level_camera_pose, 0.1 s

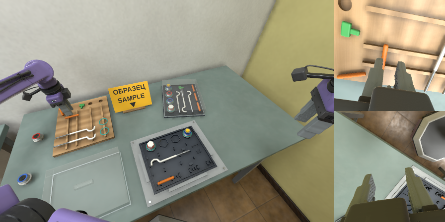R 377 322 237, 0 100 0, -41 0 -91, 50. L -461 506 456, 1 100 -1, 37 -1 -93, 22. Base. Camera 1432, 0 74 67, 100 0 0
R594581309500600500459500409050 L385627364501600499537499407022 B500500500

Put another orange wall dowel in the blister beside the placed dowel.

L382627365500600500537500407022
